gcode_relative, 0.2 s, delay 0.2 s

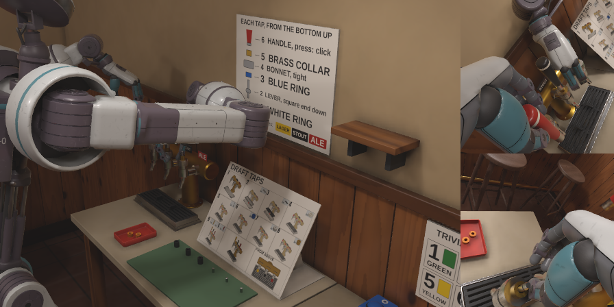R 600 142 245, 5 -5 -100, -61 79 -7, 22, tips 22 44 150, 33 87 154, 9 87 154. L 544 339 404, 0 0 -100, -73 68 0, 20, tips 21 -37 153, 33 -78 154, 9 -76 155. Camera -507 -1230 947, 66 65 -37, 70 -71 0

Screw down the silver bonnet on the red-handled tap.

T1 G91 G1 X-3.4 Y-11.3 Z2.6 A0.3 B0.4 C0.2 S43.5
T1 M100 (thumb) 1.7 -2.2 0.5
T2 G91 G1 X0.1 Y-0.7 Z0.0 A0.0 B0.0 C0.0 S4.5
